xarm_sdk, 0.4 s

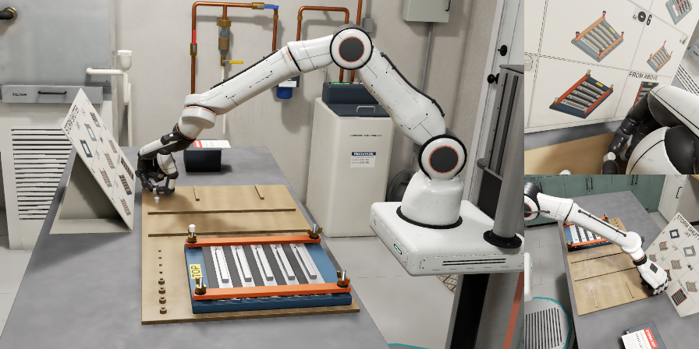R 769 -239 7, 1 0 -100, 71 -71 1, 0, tips 24 51 155, 26 81 156, 9 62 105, -14 57 93, -30 56 85. Base. Camera 796 1361 645, -19 -92 -34, -98 18 5
arm.set_servo_cartesian([769.3, -238.5, 6.8, 179.6, -0.1, 44.8])
arm.set_gripper_position(0)
arm.move_thumb(24.0, 50.9, 155.1)
arm.move_index(25.7, 81.4, 156.4)
arm.move_middle(9.1, 61.9, 105.2)
arm.move_ring(-14.2, 56.9, 93.4)
arm.move_little(-30.1, 55.7, 84.7)
base.move(0.0, 0.0, 0.0)

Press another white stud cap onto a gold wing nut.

arm.set_servo_cartesian([768.2, -237.6, 2.8, 179.9, 0.1, 44.8])
arm.move_thumb(25.2, 59.9, 150.4)
arm.move_index(27.2, 71.2, 151.2)
arm.move_middle(9.2, 61.7, 96.8)
arm.move_ring(-14.1, 57.3, 86.8)
arm.move_little(-29.1, 56.8, 78.0)
